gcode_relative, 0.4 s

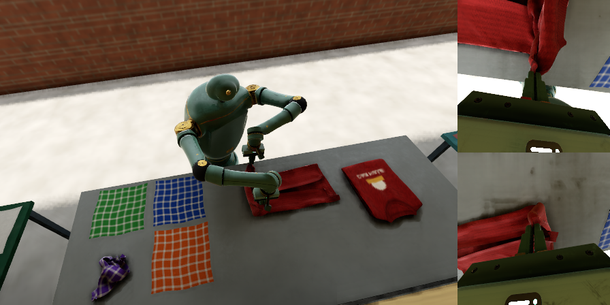R 606 -154 947, -8 -4 -100, -50 -86 7, 5. L 394 -31 950, 1 -8 -100, -51 -86 6, 2. Base. Camera 906 -555 1955, -50 37 -78, 63 78 -4

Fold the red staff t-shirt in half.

T1 G91 G1 X0.0 Y0.0 Z0.0 A0.0 B0.0 C0.0 S6.4
T2 G91 G1 X0.0 Y0.0 Z0.0 A0.0 B0.0 C0.0 S0.0
M100 (base) 34.9 61.8 0.0
